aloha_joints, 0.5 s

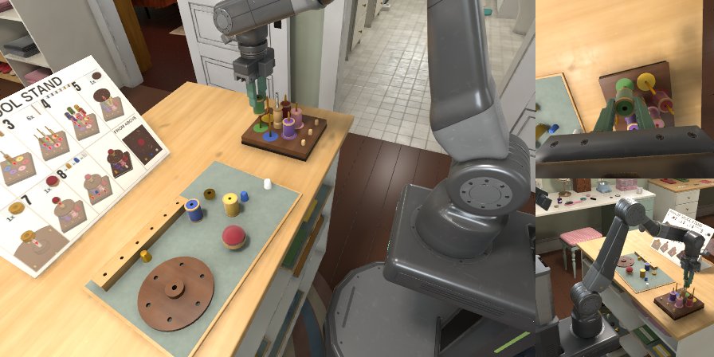R joints 5 36 74 -1 70 5, 576 -128 124, 0 0 -100, -19 -98 0, 30. Torso joints 417. Base. Camera 225 498 541, 34 -62 -71, -90 -42 -6
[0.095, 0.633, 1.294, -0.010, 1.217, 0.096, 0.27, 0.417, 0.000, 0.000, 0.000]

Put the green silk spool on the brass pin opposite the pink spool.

[0.095, 0.690, 1.352, -0.010, 1.102, 0.096, 0.18, 0.417, 0.000, 0.000, 0.000]
